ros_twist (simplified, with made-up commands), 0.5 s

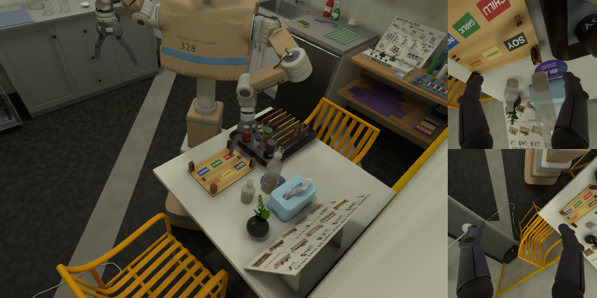R 337 -279 1406, 0 0 -100, 0 100 0, 126, tips 0 -74 146, 0 74 147. L 370 265 1068, 37 15 -92, -45 89 -4, 126, tips 0 79 144, 0 -78 145. Base. Camera 1228 248 1947, -69 -7 -72, -17 98 6

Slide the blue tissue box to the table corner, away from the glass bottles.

right_twist: {linear: {x: -0.001, y: 0.004, z: 0.001}, angular: {x: 0.00, y: 0.00, z: 0.00}}
right_gripper: {position: 0.126}
right_thumb: {thumb_x: 0.000, thumb_y: 0.000, thumb_z: 0.000}
right_index: {index_x: 0.000, index_y: 0.000, index_z: 0.000}
left_twist: {linear: {x: 0.001, y: 0.167, z: 0.051}, angular: {x: -0.01, y: 0.08, z: -0.70}}
left_gripper: {position: 0.126}
left_thumb: {thumb_x: 0.000, thumb_y: 0.000, thumb_z: 0.000}
left_index: {index_x: 0.000, index_y: 0.000, index_z: 0.000}
cmd_vel: {linear: {x: 0.000, y: 0.000}, angular: {z: 0.000}}
